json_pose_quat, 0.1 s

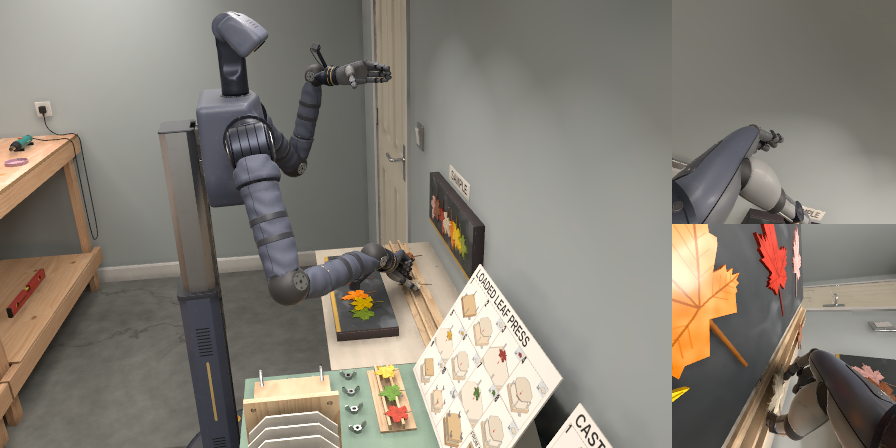R 497 -92 30, 72 -2 -70, 4 100 1, 34, tips 15 13 124, 15 80 125, 6 43 74, -10 40 66, -21 39 60. L 463 224 579, 28 -94 -21, -93 -20 -32, 96, tips 15 12 123, 21 -106 124, 4 -106 125, -13 -107 122, -28 -104 102. Camera 45 -1626 857, 14 92 -37, 98 -17 -5
{"right": {"position": [0.497, -0.092, 0.030], "rotation": [0.390, 0.021, 0.920, -0.003], "gripper": 0.034, "thumb": [0.015, 0.013, 0.124], "index": [0.015, 0.080, 0.125], "middle": [0.006, 0.043, 0.074], "ring": [-0.010, 0.040, 0.066], "little": [-0.021, 0.039, 0.060]}, "left": {"position": [0.463, 0.224, 0.579], "rotation": [0.288, 0.539, -0.561, 0.558], "gripper": 0.096, "thumb": [0.015, 0.012, 0.123], "index": [0.021, -0.106, 0.124], "middle": [0.004, -0.106, 0.125], "ring": [-0.013, -0.107, 0.122], "little": [-0.028, -0.104, 0.102]}}

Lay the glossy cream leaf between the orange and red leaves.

{"right": {"position": [0.498, -0.091, 0.025], "index": [0.015, 0.081, 0.125], "middle": [0.006, 0.044, 0.074]}}
